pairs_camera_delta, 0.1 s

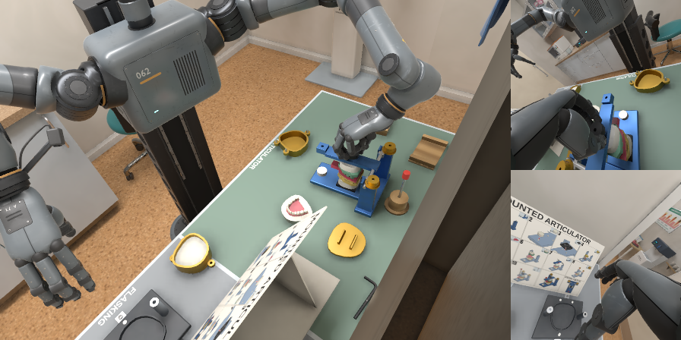R -292 142 541, 13 65 75, 48 62 -62, 96, tips 17 -13 122, 29 106 123, 6 107 125, -18 107 121. L 243 -48 838, 10 67 73, 99 -15 1, 21, tips 17 -28 123, 25 -65 124, 6 -67 124, -13 -41 57. Base. Camera 766, -14 -65 -75

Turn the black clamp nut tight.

R: position x=+0 y=+0 z=+0 rotation rx=+0.0 ry=+0.1 rz=-0.1 thumb thumb_x=+0 thumb_y=+0 thumb_z=+0 | L: position x=+1 y=+3 z=+1 rotation rx=+4.1 ry=+17.3 rz=+19.7 grip=-15 thumb thumb_x=+1 thumb_y=-22 thumb_z=-7 index index_x=-1 index_y=+10 index_z=-3 middle middle_x=+0 middle_y=+12 middle_z=-5 ring ring_x=+0 ring_y=+0 ring_z=+0 | base forward=+0 left=+0 turn_left=+0.0
